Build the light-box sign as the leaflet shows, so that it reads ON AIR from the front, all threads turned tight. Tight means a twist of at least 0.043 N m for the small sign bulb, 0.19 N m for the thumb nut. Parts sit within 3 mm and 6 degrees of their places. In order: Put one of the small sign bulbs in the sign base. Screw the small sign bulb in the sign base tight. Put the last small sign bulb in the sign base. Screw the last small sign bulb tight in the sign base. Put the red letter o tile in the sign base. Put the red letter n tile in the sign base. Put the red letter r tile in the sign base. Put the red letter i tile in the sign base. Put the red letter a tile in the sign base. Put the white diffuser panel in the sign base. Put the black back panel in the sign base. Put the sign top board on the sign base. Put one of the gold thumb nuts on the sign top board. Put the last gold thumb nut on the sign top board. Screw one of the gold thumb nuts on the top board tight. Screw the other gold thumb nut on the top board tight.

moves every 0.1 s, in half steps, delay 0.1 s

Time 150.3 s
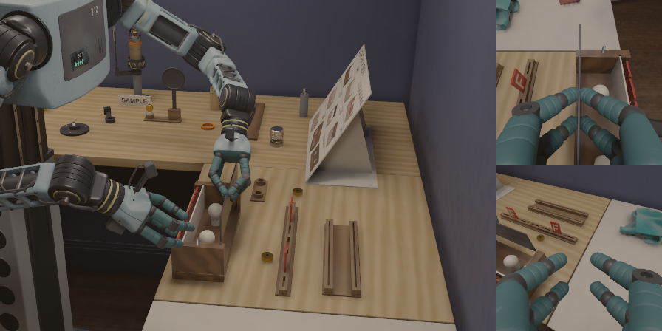C526 R470670537578557526531500405024t519480631i519520631m481520631r481480631e358655550 L492686601492571430401501512000t518506630i519493631m481493631r481506631e473641713

L498508503
L499508502
L499508502
L499508502e503496499
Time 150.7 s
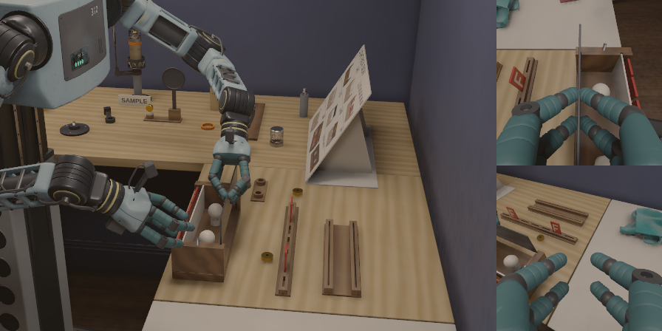C526 R470670537578557526531500405024t519480631i519520631m481520631r481480631e358655550 L492688601493571430401501511000t518506630i519493631m481493631r481506631e473641713

hold
hold
hold
hold
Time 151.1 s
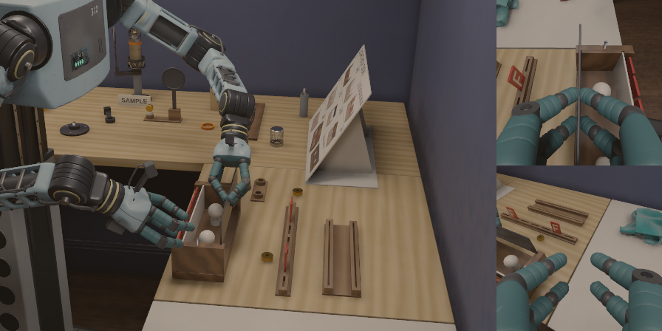C526 R470670537578557526531500405024t519480631i519520631m481520631r481480631e358655550 L492689601493571430401501511000t518506630i519493631m481493631r481506631e473641712

L498514503
L498530503
L497542501
L497546501
L497546501
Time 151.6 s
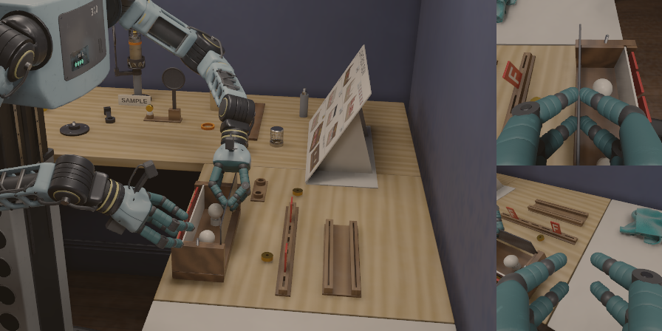C526 R470670537578557526531500405024t519480631i519520631m481520631r481480631e358655550 L492693601493571430401501511000t518506630i519493631m481493631r481506631e472643712

L498546503
L498538503
L498528503
L499516502
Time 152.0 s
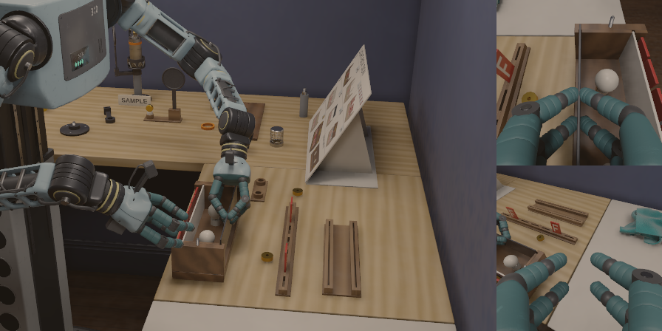C526 R470670537578557526531500405024t519480631i519520631m481520631r481480631e358655550 L492701601492571430401501512000t518506630i519493631m481493631r481506631e471645710

hold
hold
hold
Lt500491496i500517491m500519489r500481490
Lt500497499i500506497m500507497r500493497
